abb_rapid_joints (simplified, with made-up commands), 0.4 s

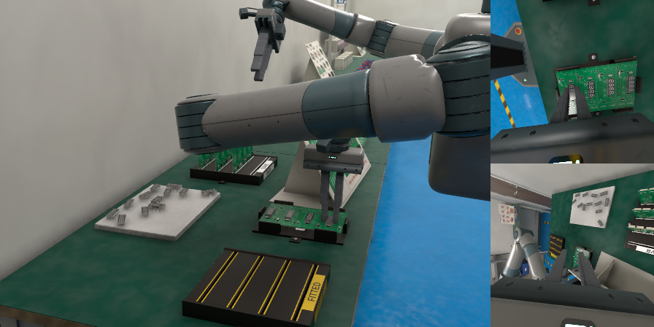R joints 90 52 -70 84 -51 89 29, 622 -244 337, -11 70 -71, 11 -70 -71, 30. L joints 78 3 -97 123 -105 89 40, 350 -82 40, 0 -1 -100, 99 17 0, 15. Torso joints 668. Base. Camera 27 980 516, 44 -85 -30, -89 -46 1
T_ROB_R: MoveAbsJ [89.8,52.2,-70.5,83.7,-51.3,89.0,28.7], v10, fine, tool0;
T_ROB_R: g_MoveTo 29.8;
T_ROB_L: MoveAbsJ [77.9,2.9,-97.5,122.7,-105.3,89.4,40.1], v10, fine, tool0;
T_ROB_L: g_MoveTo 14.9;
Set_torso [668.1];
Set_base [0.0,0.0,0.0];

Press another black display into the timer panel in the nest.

T_ROB_R: MoveAbsJ [89.9,52.2,-70.5,83.8,-51.3,89.0,28.8], v10, fine, tool0;
T_ROB_L: MoveAbsJ [77.8,2.9,-97.6,122.8,-105.4,89.4,40.3], v10, fine, tool0;
T_ROB_L: g_MoveTo 29.9;
Set_base [-0.1,0.0,0.0];
